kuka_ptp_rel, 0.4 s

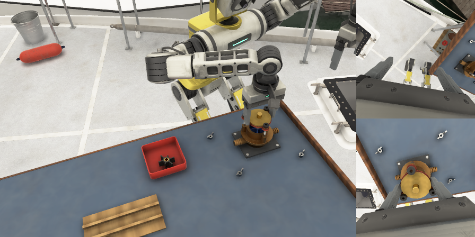R joints 130 42 -111 97 -61 94 -113, 428 -199 959, 0 0 -100, -28 -96 0, 75. L joints 138 22 -117 74 -47 98 -136, 459 131 1041, 0 0 -100, 0 -100 0, 110. Torso joints 237. Base. Camera 857 -721 1642, -61 34 -72, 55 83 -8

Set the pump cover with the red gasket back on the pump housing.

R: PTP_REL {A1 -0.53, A2 0.28, A3 -0.14, A4 0.65, A5 -0.50, A6 -0.64, A7 0.25}
R: GRIP(68.5)
